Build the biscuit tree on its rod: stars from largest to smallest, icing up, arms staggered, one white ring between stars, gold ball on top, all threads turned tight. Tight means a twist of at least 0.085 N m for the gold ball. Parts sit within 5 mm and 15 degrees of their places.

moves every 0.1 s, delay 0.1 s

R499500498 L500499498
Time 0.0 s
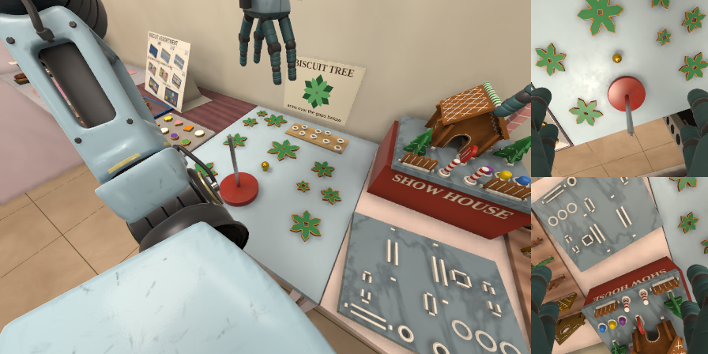C548 R586527293500600500443500582112t519434631i519566631m481566631r481434631e567509228 L499533358500600500557500418112t519566631i519434631m481434631r481566631e440502315 E556548

B499503503
B496511510
B491522520
B487532530
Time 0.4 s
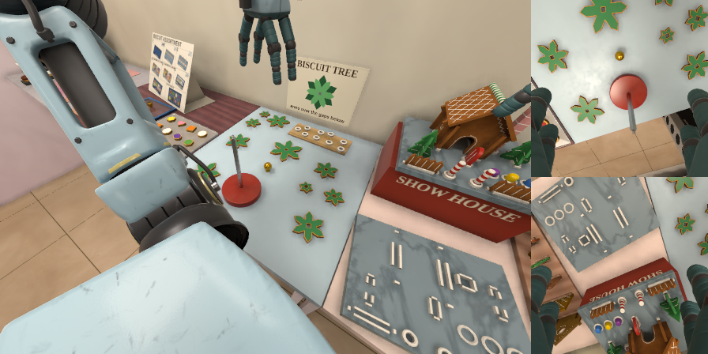C548 R586528293499600500443500582112t519434631i519566631m481566631r481434631e566509227 L498532358499600500557501418112t519566631i519434631m481434631r481566631e441502316 E556548

B483541538
R496499501 B479548545
B477553550
B476556553
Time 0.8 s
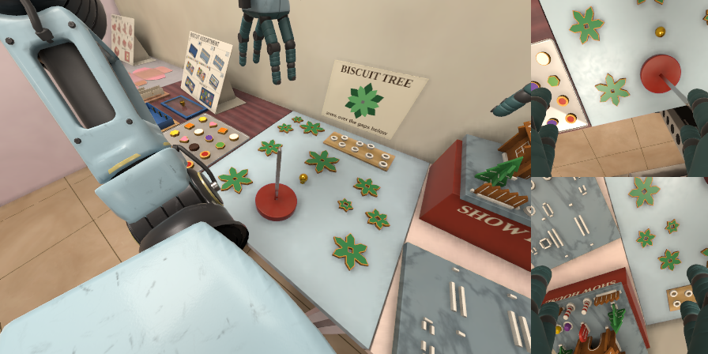C548 R586527293500600500443500582112t519434631i519566631m481566631r481434631e566509228 L499533358500600500557500418112t519566631i519434631m481434631r481566631e440502315 E556548

B476556553
B476554551
B478550547
B481544541
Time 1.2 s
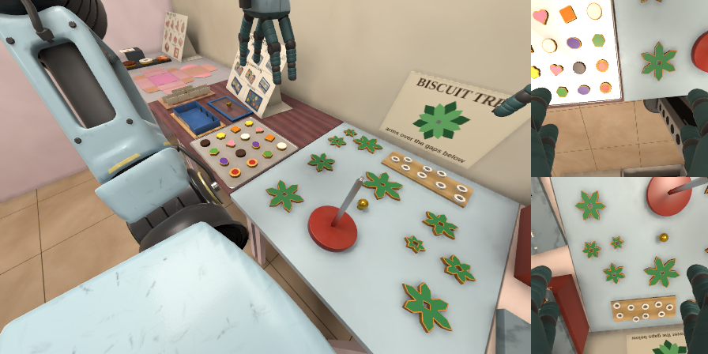C548 R586527293500600499443501582112t519434631i519566631m481566631r481434631e569509225 L499533358500600500557500418112t519566631i519434631m481434631r481566631e445502314 E556548

B485536534
B489527525
B494516515
hold
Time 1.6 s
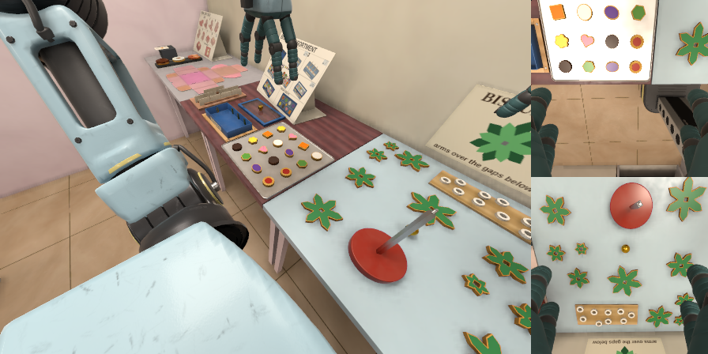C548 R587527292500600499443501582112t519434631i519566631m481566631r481434631e568509227 L500533358500600500557500418112t519566631i519434631m481434631r481566631e442502314 E556548

hold
hold
hold
hold
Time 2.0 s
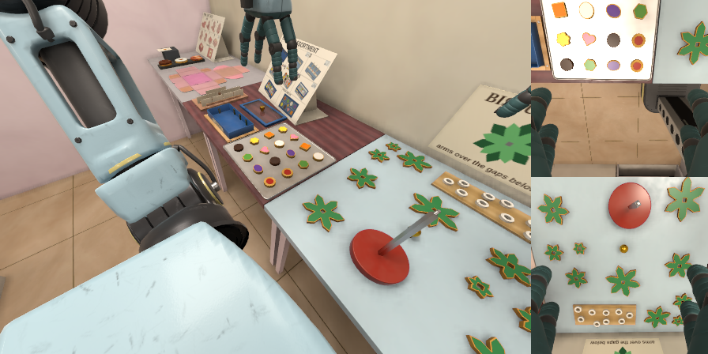C548 R586527293500600500443500582112t519434631i519566631m481566631r481434631e566509229 L499533358500600500557500418112t519566631i519434631m481434631r481566631e440502315 E556548

hold
hold
hold
hold
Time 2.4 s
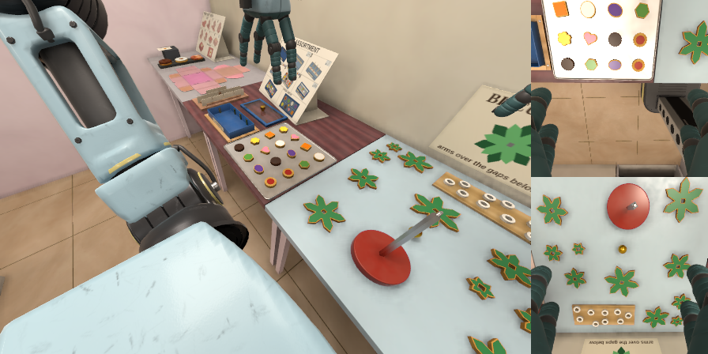C548 R586527293500600500443500582112t519434631i519566631m481566631r481434631e567509228 L499533358500600500557500418112t519566631i519434631m481434631r481566631e441502315 E556548

hold
hold
E496500
E478500
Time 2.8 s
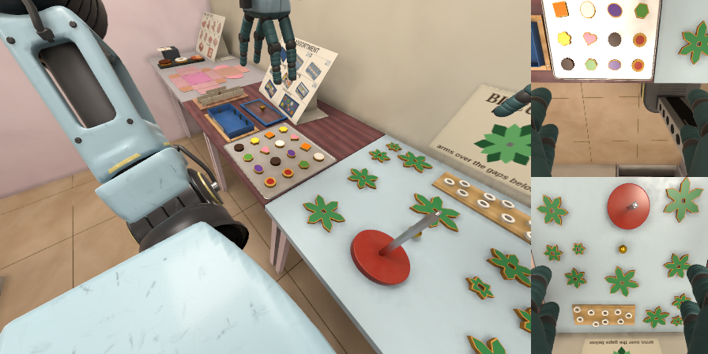C548 R586527294500600500442500582112t519434631i519566631m481566631r481434631e567509229 L498533358500600500558500418112t519566631i519434631m481434631r481566631e440502315 E555548

E448499
E413498
E383497
E367497
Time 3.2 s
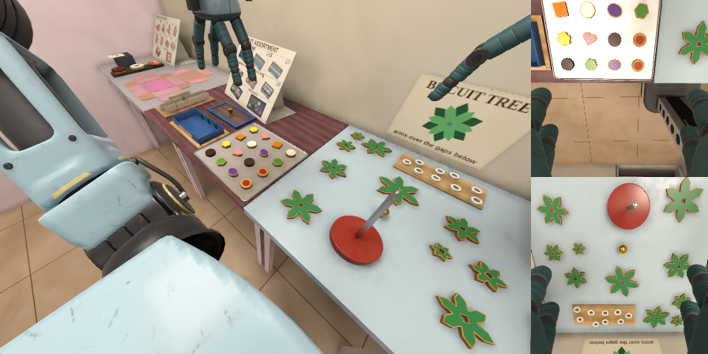C548 R564527315500600500421500561112t519434631i519566631m481566631r481434631e564509248 L461533352500600500579500439112t519566631i519434631m481434631r481566631e418502294 E538548

E365497
E380498
E408498
E445499
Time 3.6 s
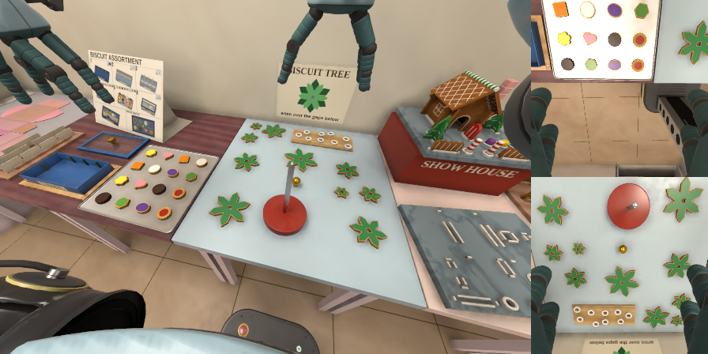C547 R509528336500600500400500510112t519434631i519566631m481566631r481434631e545509280 L403533313500600500600500490112t519566631i519434631m481434631r481566631e398502240 E506547

hold
hold
hold
hold
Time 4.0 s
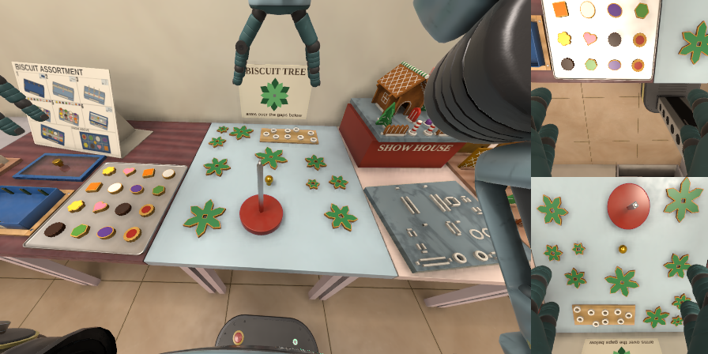C547 R503528337500600500400500504112t519434631i519566631m481566631r481434631e543509282 L398533307500600500600500496112t519566631i519434631m481434631r481566631e397502234 E503547

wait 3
L499499498501499500500
L496499496502497498500
L490500494504494497500
L483501491506491494500e485516487
L477503489508487492500e479523483
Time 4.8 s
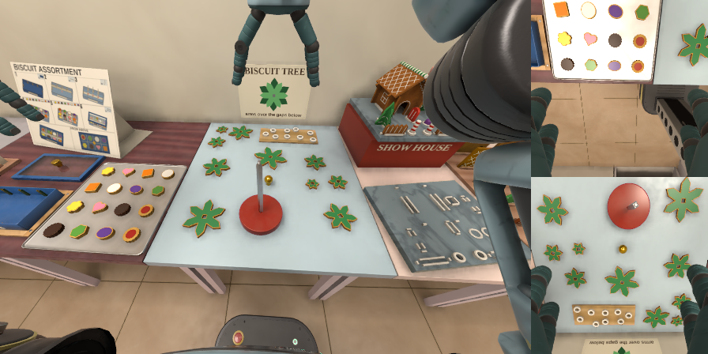C547 R503528337500600500400500504112t519434631i519566631m481566631r481434631e542509282 L397533306502600502600498500112t519566631i519434631m481434631r481566631e395504232 E503547

L474505488510485489500e474531480
L473509489511483487500e471539480
L474514492512482484500e470546483
L479518497512483482500e469553488
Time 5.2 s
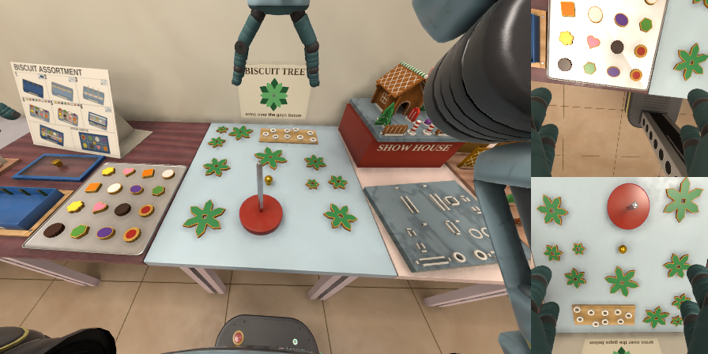C547 R503528337500600500400500504112t519434631i519566631m481566631r481434631e543509282 L389535303513598514598485515112t519566631i519434631m481434631r481566631e387515225 E503547

L486521505511484480500e470558496
L496521514510486479500e471562508
L507519524509489480500e475561519
L521516534508493481500e479559533
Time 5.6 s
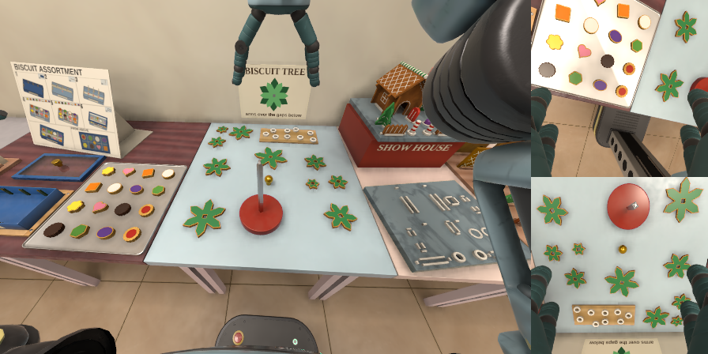C547 R504528337500600500400500504112t519434631i519566631m481566631r481434631e543509282 L384541305530591530588462528112t519566631i519434631m481434631r481566631e378534225 E503547

L537511543507498483500e484553547
L554504550506503486500e490541560
L569494552505508492500e499528570
Re499501500 L581483549505510497500e507510573
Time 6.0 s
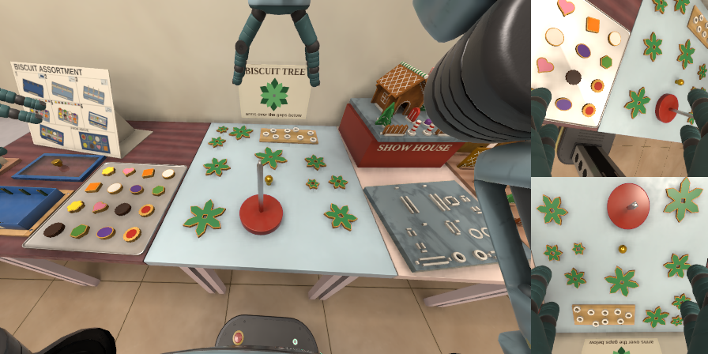C547 R504528337500600500400500504112t519434631i519566631m481566631r481434631e543509282 L398545321546581537578443525112t519566631i519434631m481434631r481566631e374549241 E503547

L589474542506510503500e515494571
L594467534507510509500e522478567
L596471531508513516500e529465563
L593490533507518522500e536461560
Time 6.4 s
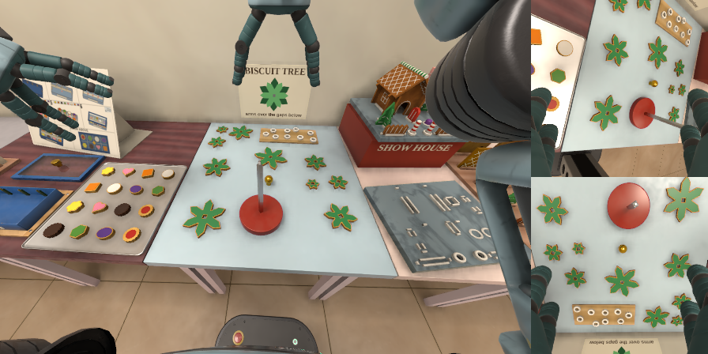C547 R504527337500600500400500504112t519434631i519566631m481566631r481434631e543509282 L422538333546581536583446515112t519566631i519434631m481434631r481566631e379545263 E503547

L585516536504524527500e542463556
L573539537502528530500e544470550
L560551534500529530500e543478543
L547552528500527527500e540484536
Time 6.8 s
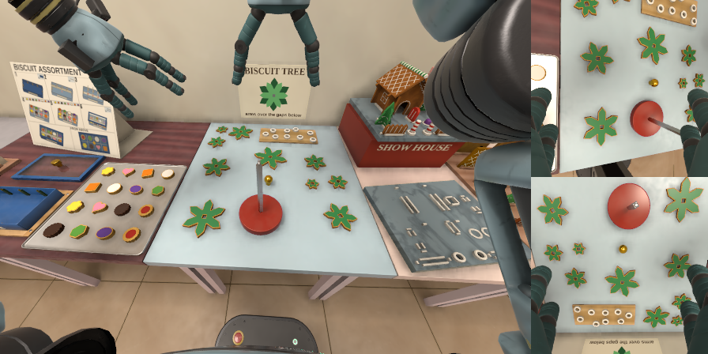C547 R503527337500600500400500504112t519434631i519566631m481566631r481434631e542509282 L447543344530591529595471491112t519566631i519434631m481434631r481566631e392534280 E503547

L535546521500523523500e534489528
L525536515500518519500e528492521
L517526509500513513500e520495515
L510516505500508508500
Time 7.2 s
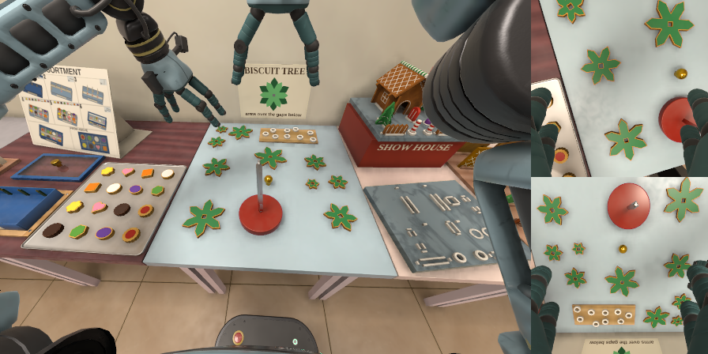C547 R503527337500600500400500504112t519434631i519566631m481566631r481434631e542509282 L458557352511597523594497466112t519566631i519434631m481434631r481566631e401531288 E503547

hold
hold
hold
hold
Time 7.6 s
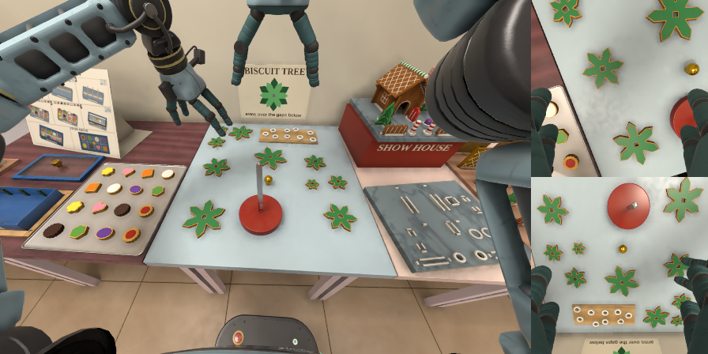C547 R503528337500600500400500504112t519434631i519566631m481566631r481434631e543509282 L459560352509597522593500463112t519566631i519434631m481434631r481566631e403531289 E503547

hold
hold
hold
L501499498
hold
hold
L502499498
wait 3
L501498499
R502497498e498499501 L501495499
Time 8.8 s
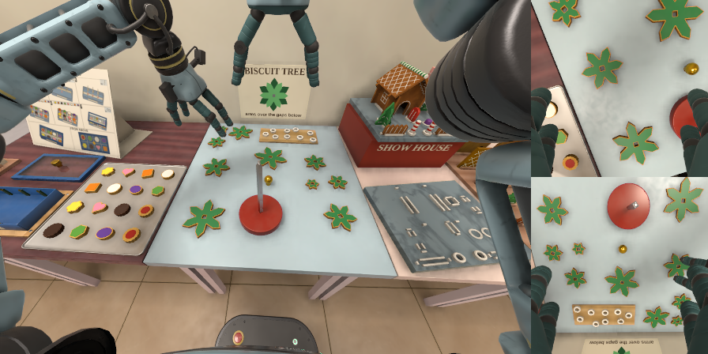C547 R503528337500600500400500504112t519434631i519566631m481566631r481434631e543509282 L459560352509597522593500463112t519566631i519434631m481434631r481566631e403531289 E503547

R502493498e498495501 L501492499e501492501
R502490498e498493501 L501490498e501491501
R501493498e499495502 Le501493501
hold
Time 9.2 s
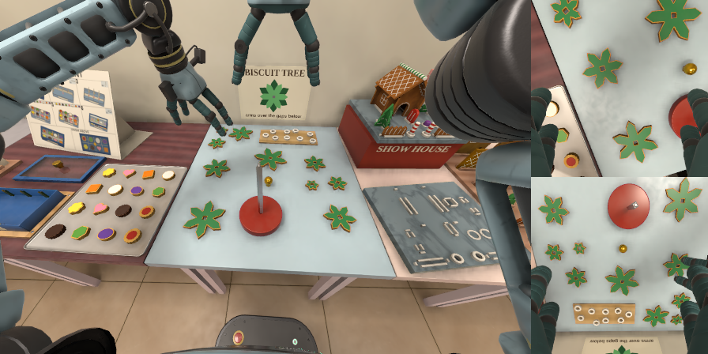C547 R503527337500600500400500504112t519434631i519566631m481566631r481434631e542509282 L459559352509597523593500463112t519566631i519434631m481434631r481566631e403531289 E503547

hold
hold
hold
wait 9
R502500498500480500500t500502500i500498500m500498500r500502500
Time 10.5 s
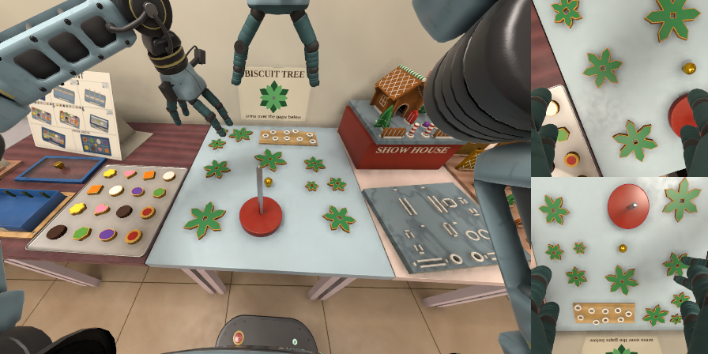C547 R503528337500600500400500504112t519434631i519566631m481566631r481434631e543509282 L459559352509597522593500463112t519566631i519434631m481434631r481566631e403531289 E503547

R502500498500460501500t500512500i500488500m500488500r500512500
R502500498500444501500
R501500498501437501500t500502500i500498500m500498500r500502500
R501499498501434500500t500504501i500492501m500492501r500508501e498500500
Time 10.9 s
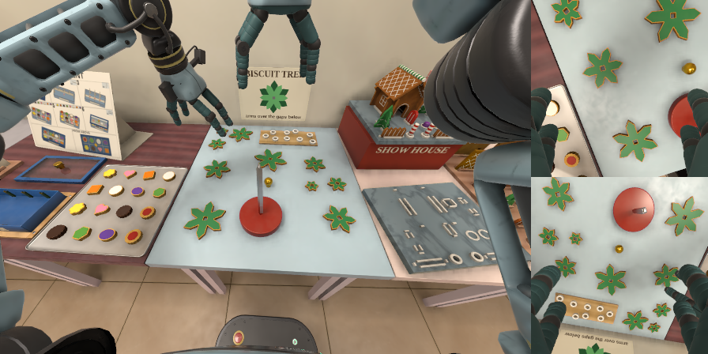C547 R503528336500600500410500457096t519444631i519556632m481556632r481444632e544509282 L459559352509597522593500463112t519566631i519434631m481434631r481566631e403531289 E503547

R501499498501433500500t500502500i500498500m500498500r500502500
R501499498501433500500t500507500i500491501m500491501r500509501
R501500498500433500500t500509500i500486501m500486501r500514501
R502500499500433500500t500500499i500499500m500499500r500501500e497501500
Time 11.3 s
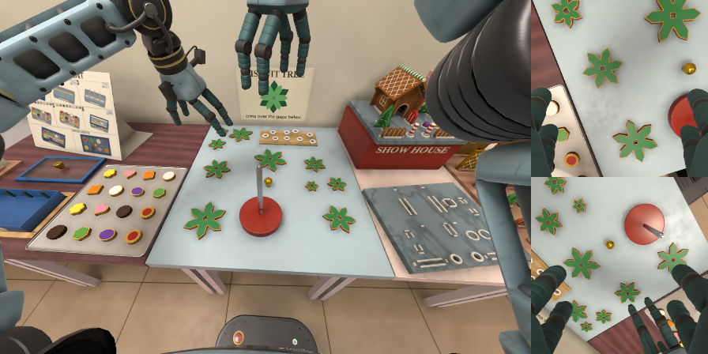C547 R503527336500600500452500412086t519449632i519551632m481551632r481449632e544509282 L459559352509597522593500463112t519566631i519434631m481434631r481566631e403531289 E503547

R502500499500433500500i500505498m500505498r500495498
R502500498501433500500
R501500498501433500500t500498500
R502500498501433500500e498501500
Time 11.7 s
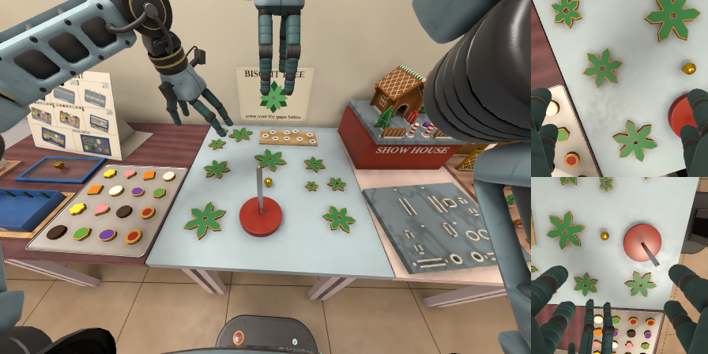C547 R503528337500600500531500405089t519448631i519552631m481552631r481448631e544509282 L459560352509597522593500463112t519566631i519434631m481434631r481566631e403531289 E503547

R501500498500433500500i500501500m500501500r500499500
R501499498500433500500
R502500499500436500500 L500499499
R505505502501450500500e508498501
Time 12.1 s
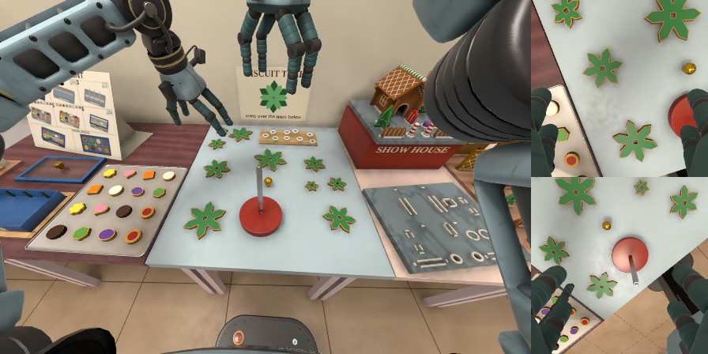C547 R503527336500600500581500441090t519447631i519553631m481553631r481447631e543510282 L459559352509597522593500463112t519566631i519434631m481434631r481566631e403530289 E503547

R510512508503466499500
R518522516505477499500
R526532524507479499500
R532540530508478499500
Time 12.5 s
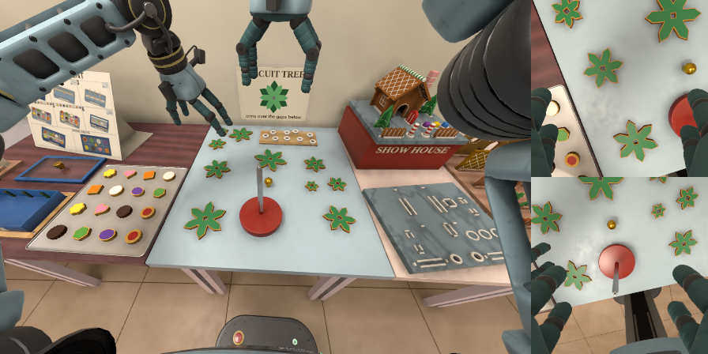C547 R507533341501600504598500480090t519447631i519553631m481553631r481447631e550509283 L459559352509597523593500463112t519566631i519434631m481434631r481566631e403531289 E503547

R534544533510477499500
R535546534510476500500
R535546534510476500500
R536546534510476501500
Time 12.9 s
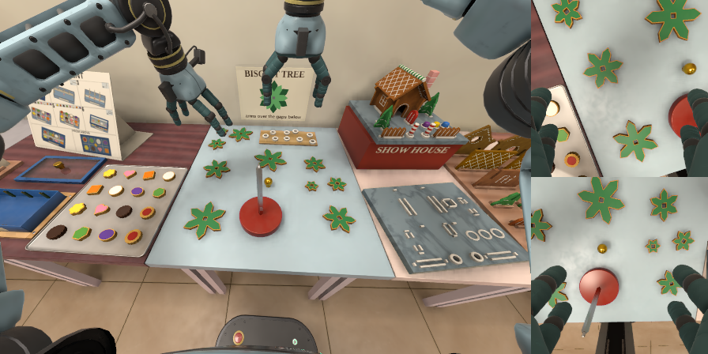C547 R517547352499599513600500505090t519447631i519553631m481553631r481447631e564511286 L459559352509597522593500463112t519566631i519434631m481434631r481566631e402531289 E503547

R534544532510477501500
R529537526508481502500
R522527519507486501500
R513516511504492501500
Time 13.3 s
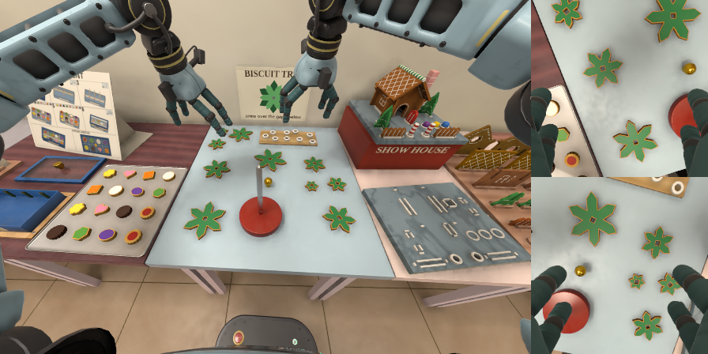C547 R526559361494598521597500525090t519447631i519553631m481553631r481447631e575517288 L459559352509597522593500463112t519566631i519434631m481434631r481566631e402531288 E503547

hold
hold
hold
hold
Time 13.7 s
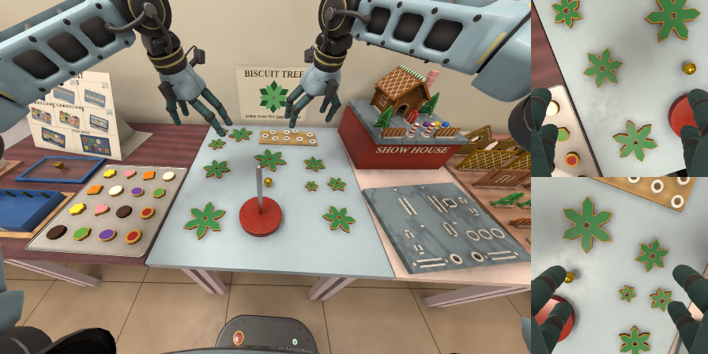C547 R528562363493597523595500530090t519447631i519553631m481553631r481447631e576518289 L459559352509597522593500463112t519566631i519434631m481434631r481566631e402531288 E503547

hold
hold
R501499498
hold
hold
R501499498
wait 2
R503504504503500500500t500506500i500494500m500494500r500506500 L505504501502501500500t500494500i500506500m500506500r500494500
R506510510506500501500t500512500i500488500m500488500r500512500 L511509505504503499500t500488500i500512500m500512500r500488500
R511520522511500503500t500512500i500488500m500488500r500512500e511508501 L522519511508506497500t500488500i500512500m500512500r500488500
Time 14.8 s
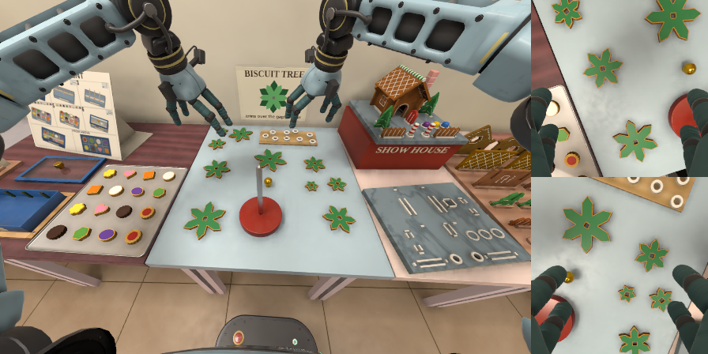C547 R528562364493597524595500530084t519450631i519551631m481551631r481449631e577518289 L459560352509597523593500463109t519562631i519437631m481437631r481563631e402531289 E503547

R517530533515499505500t500512500i500488500m500488500r500512500e516513502 L532528517512508495500t500489500i500511500m500511500r500489500
R521537541518499506500t500512500i500488500m500488500r500512500e519519504 L539535522515510493500t500499500i500502500m500502500r500498500
R523541546521500506500t500512500i500488500m500488500r500512500 L543539524516512491500t500495501i500508501m500508501r500492501
R523543547522500506500t500507500i500488500m500488500r500512500 L545541525517513490500t500496500i500504500m500504500r500496500
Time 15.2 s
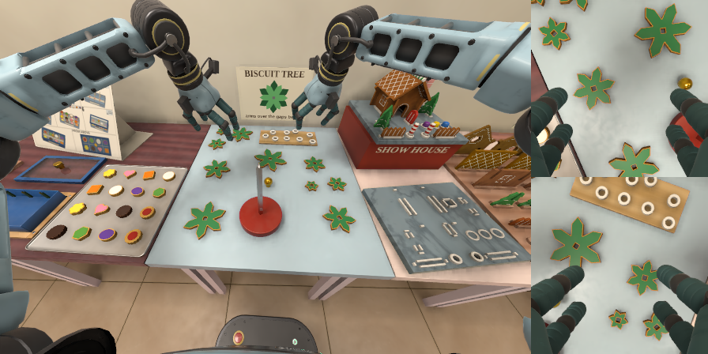C547 R533571375488592538595500530053t519466631i519536631m481536631r481464631e582523290 L469569358516593533589501455088t519552631i519448631m481448631r481552631e404535292 E503547

R524544548523500507500t500505500i500495500m500495500r500505500 L545542525517513489500t500497499
R523545547523499507500t500504500i500495500m500495500r500505500 L545543525517513489500t500501500
R524545548523500507500t500504499i500495499m500495499r500505499 L545543525517513488500t500495500i500509500m500509500r500491500
R524545547523500507500t500501500i500497500m500497500r500503500 L545543526516513487500t500497500i500503500m500503500r500497500
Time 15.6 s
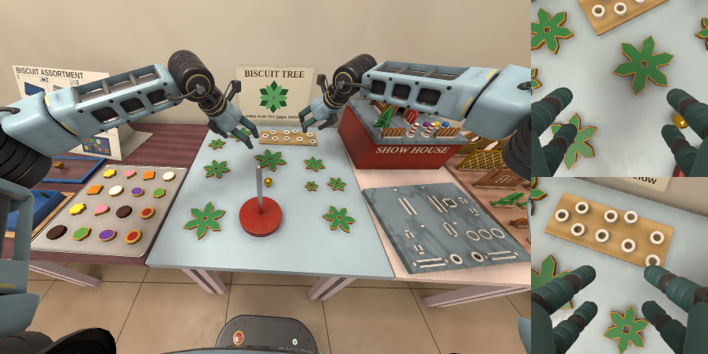C547 R539584390481580558595500530038t519474631i519528631m481528631r481472631e587533292 L483582367531584545582500443081t519549631i519452632m481452632r481548632e406544295 E503547

R523543544522500506500i500499500 L544543526516513487500t500493500i500509500m500509500r500491500
R519536536518500505500 L543543525515512486500t500502499i500496499m500496499r500504499
R514527526514500503500 L540541524515512487500
R509515515509500502500 L533534519512510489500t500504500
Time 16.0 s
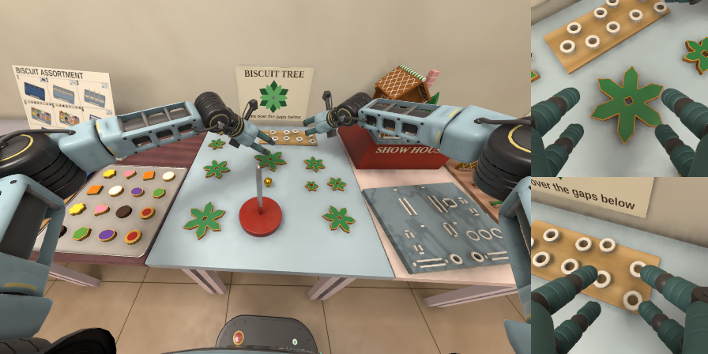C547 R545597404476565573595500531035t519474631i519526631m481526631r481474631e586544295 L497595376548571552574500433072t519545631i519457631m481457631r481543631e411554299 E503547

L524524514509507492500i500497500m500497500r500503500
R502502502 L514514508506504494500
hold
hold
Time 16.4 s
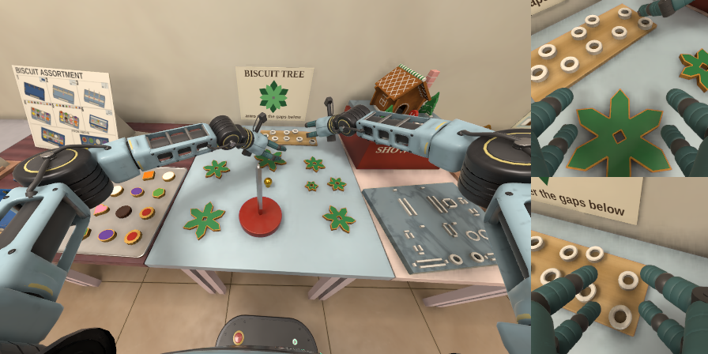C547 R547600407476560576595500531035t519474631i519526631m481526631r481474631e586546295 L504602381557561554569500427079t519548631i519452631m481452631r481548631e415560300 E503547

hold
hold
hold
hold
hold
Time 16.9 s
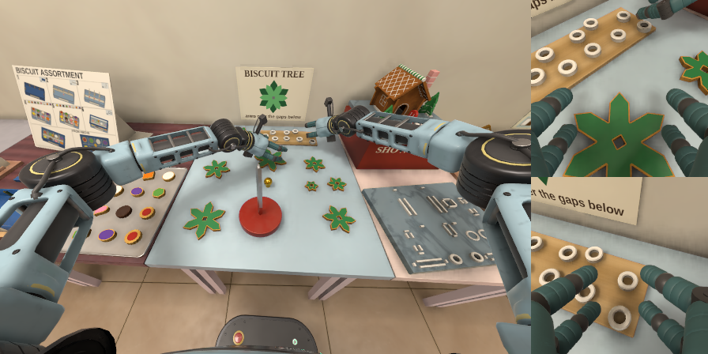C547 R547600408476560576595500531035t519474631i519526631m481526631r481474631e586546295 L505603381558560555569500427079t519548631i519452631m481452631r481548631e415560301 E503547

R499499498 L499499498
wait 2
R499499498
hold
R499499498
hold
L500501499
L500506499
L500513499e505503502
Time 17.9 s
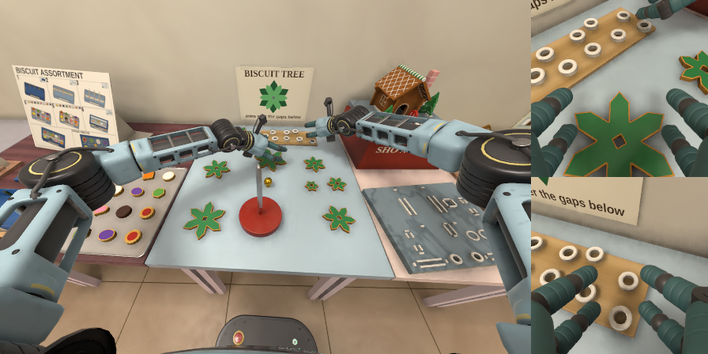C547 R547600408476560576595500531035t519474631i519526631m481526631r481474631e586546296 L505603381558560555569500427079t519548631i519452631m481452631r481548631e415560300 E503547

L500518499
L500520499
L500517499
L500513499t500496499i500505498m500505498r500495498
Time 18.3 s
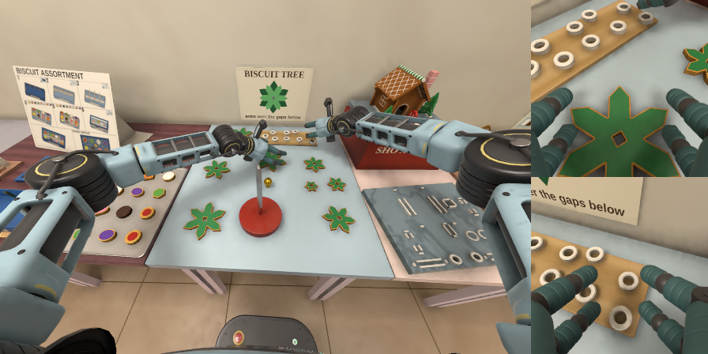C547 R547600408476560576595500531035t519474631i519526631m481526631r481474631e586546296 L505609381558560555568500427079t519548631i519452631m481452631r481548631e416562301 E503547

L501509499t500489488i500513486m500513486r500487486
L502507500t500487486i500513486m500513486r500487486
L503505502t500495499i500505502m500506502r500494502
L503504502t500501508i500502507m500507507r500493507
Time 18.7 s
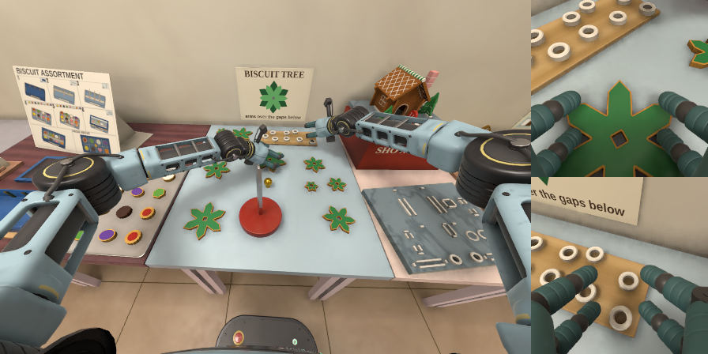C547 R547600408476560576595500531035t519474631i519526631m481526631r481474631e586546296 L505612381558560555568500427055t519536620i519464621m481459621r481541621e417564301 E503547

L503504501
Lt500497497i500506495m500511495r500489495
L502506501
L501503501
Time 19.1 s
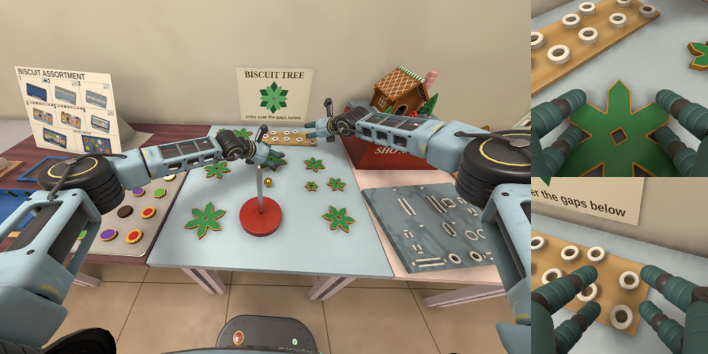C547 R547600408476560576595500531035t519474631i519526631m481526631r481474631e586547296 L506612382558560555568500427051t519535625i519468624m481458625r481541625e418564302 E503547

L500494499m500511497r500490497
L499484498i500499499
L499466494500502500500i500499500
L498450488500504500500
